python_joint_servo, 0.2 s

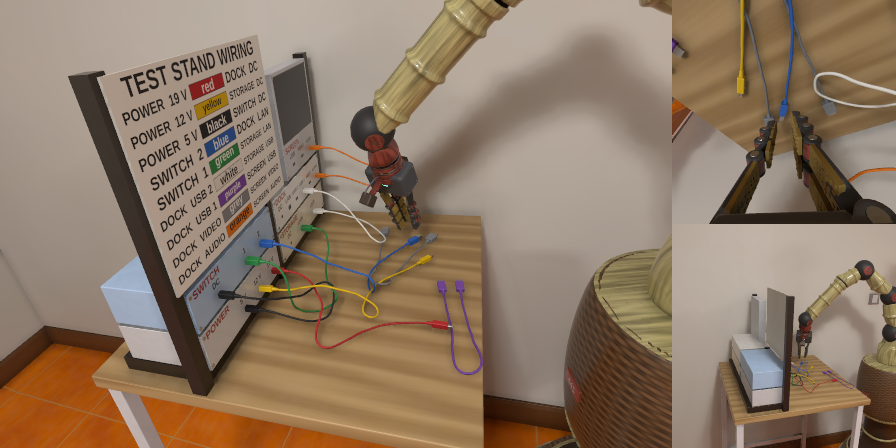R joints 20 14 29 95 -33 53 127, 483 -287 75, -23 -37 -90, 82 -57 2, 20. Torso joints 115. Base. Camera 515 573 549, 14 -87 -48, -99 -10 -10
arm.servo_j([0.343, 0.237, 0.499, 1.659, -0.567, 0.928, 2.222])
arm.gripper.move(0.020)
torso.move(0.115)
base.move(0.000, 0.000, 0.000)

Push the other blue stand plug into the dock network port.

arm.servo_j([0.355, 0.289, 0.502, 1.620, -0.543, 0.970, 2.282])
